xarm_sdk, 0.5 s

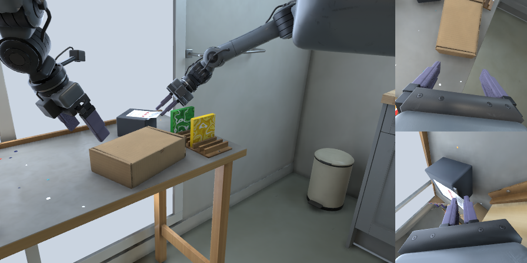R 639 -244 88, 37 69 -62, -66 -27 -70, 16. L 497 179 173, 0 -50 -87, -100 1 0, 94. Base. Camera -47 564 410, 51 -78 -36, -83 -55 3
right.set_servo_cartesian([638.9, -243.8, 88.5, -131.3, 20.8, -45.5])
right.set_gripper_position(145)
left.set_servo_cartesian([496.7, 179.0, 172.6, -179.9, -30.1, -90.4])
left.set_gripper_position(850)
base.move(0.0, 0.0, 0.0)

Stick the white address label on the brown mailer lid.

right.set_servo_cartesian([641.4, -242.8, 89.4, -131.0, 20.5, -45.5])
right.set_gripper_position(65)
left.set_servo_cartesian([497.1, 179.0, 172.9, -179.8, -30.1, -90.4])
base.move(0.1, 0.0, 0.0)
